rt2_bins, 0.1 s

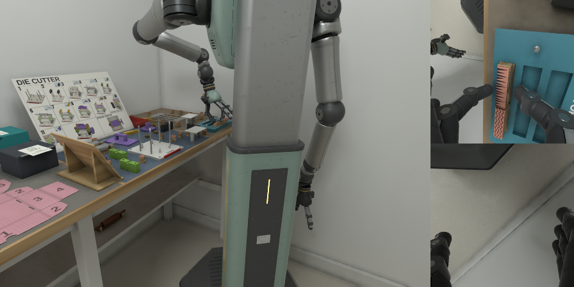R 151 -334 433, 1 -5 -100, 99 11 0, 126, tips 0 -75 145, 23 74 147, 0 74 147, -23 74 147. L 414 41 868, -20 -23 -95, 62 72 -31, 24, tips 0 23 145, 23 -87 141, 0 -19 146, -23 -87 140. Base. Camera -856 308 1207, 92 -19 -34, -19 -98 2

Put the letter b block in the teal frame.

0 128 128 128 128 128 128 0 128 128 128 128 128 128 128 128 128 128 128 128 128 128 134 128 128 128 203 128 127 127 128 124 126 128 128 128 128 125 126 128 128 128
